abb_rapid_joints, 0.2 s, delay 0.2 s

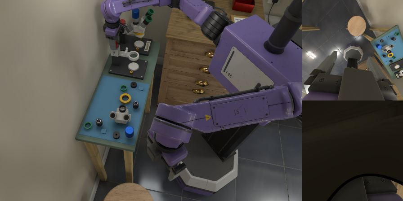R joints 125 102 56 97 -60 -112 79, 381 -582 165, 0 1 -100, -72 -69 0, 41. L joints 144 -1 24 63 18 -101 53, 576 113 405, 0 0 -100, 0 -100 0, 94. Torso joints 788. Camera 749 259 1012, -34 -44 -83, -84 53 6
T_ROB_R: MoveAbsJ [125.2,102.3,56.2,96.9,-60.1,-111.9,79.4], vmax, fine, tool0;
T_ROB_R: g_MoveTo 41.1;
T_ROB_L: MoveAbsJ [144.2,-0.8,23.8,63.0,17.9,-100.7,52.7], vmax, fine, tool0;
T_ROB_L: g_MoveTo 94.0;
Set_torso [787.7];

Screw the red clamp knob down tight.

T_ROB_R: MoveAbsJ [131.2,103.1,51.7,96.7,-60.3,-114.1,20.1], vmax, fine, tool0;
T_ROB_L: MoveAbsJ [144.2,-0.8,23.8,62.8,18.0,-100.8,52.8], vmax, fine, tool0;
